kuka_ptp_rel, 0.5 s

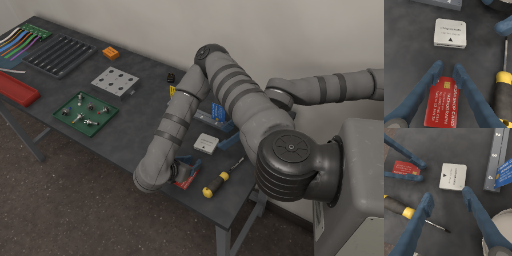R joints 80 -21 -96 82 -125 61 1, 315 394 79, 0 58 -82, 100 0 -1, 56. L joints 89 28 123 130 55 142 121, 241 490 19, 66 -24 -71, -35 -94 0, 20. Camera -304 311 868, 62 19 -76, 20 -98 -8

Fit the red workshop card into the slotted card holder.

R: PTP_REL {A1 0.02, A2 0.00, A3 -0.01, A4 0.02, A5 -0.06, A6 0.02, A7 0.09}
L: PTP_REL {A1 0.11, A2 8.08, A3 -0.75, A4 -2.60, A5 -4.51, A6 -2.08, A7 -4.34}
L: GRIP(20.0)
